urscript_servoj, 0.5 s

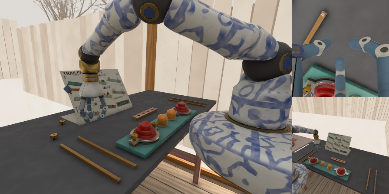R joints -46 64 -54 77 54 65 68, 600 155 82, 0 0 -100, 12 -99 0, 36, tips 0 -26 147, 22 13 146, -22 13 146. Torso joints 583. Base. Camera 95 538 319, 53 -82 -23, -83 -55 3
servoj([-0.7973, 1.1242, -0.9438, 1.3450, 0.9347, 1.1371, 1.1938])
rq_move(191)
set_thumb([0.000, -0.026, 0.147])
set_index([0.022, 0.013, 0.146])
set_middle([-0.022, 0.013, 0.146])
set_torso([0.583])
set_base([0.000, 0.000, 0.0000])

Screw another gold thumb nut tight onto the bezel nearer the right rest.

servoj([-0.8001, 1.1210, -0.9443, 1.3517, 0.9345, 1.1348, 1.1916])
set_base([0.078, 0.096, 0.0005])
